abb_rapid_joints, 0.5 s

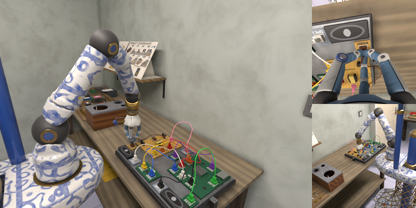R joints 16 30 37 121 -27 38 -13, 425 104 92, -3 2 -100, 62 79 -1, 1, tips 0 -11 148, 6 1 146, -7 5 147. Torso joints 564. Base. Camera 17 -637 588, 57 75 -33, 80 -60 2
MoveAbsJ [16.1,30.1,37.0,121.3,-26.7,38.3,-13.1], vmax, fine, tool0;
g_MoveTo 0.8;
Set_thumb [0.0,-10.7,147.8];
Set_index [5.9,1.0,145.6];
Set_middle [-7.2,4.6,146.8];
Set_torso [563.7];
Set_base [0.0,0.0,0.0];

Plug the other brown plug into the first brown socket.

g_MoveTo 10.1;
Set_thumb [0.0,-12.1,146.4];
Set_index [13.6,8.1,144.3];
Set_middle [-10.1,6.1,146.4];
